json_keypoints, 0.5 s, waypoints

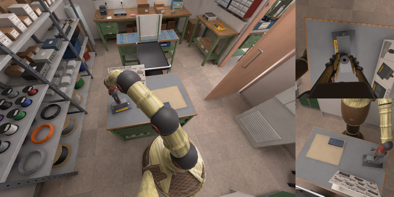R 634 365 147, -1 0 -100, 100 9 -1, 34. Base. Camera 49 183 1027, 52 -12 -85, -22 -98 1
{"arm": {"points": [635.2, 365.4, 267.0, 607.0, 362.5, 147.3, 661.0, 367.6, 146.8]}, "base": [0.0, 0.0, 0.000]}

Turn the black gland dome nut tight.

{"arm": {"points": [633.6, 364.8, 266.8, 622.1, 381.7, 146.9, 643.7, 347.4, 146.8]}, "base": [-0.1, -0.1, 0.000]}
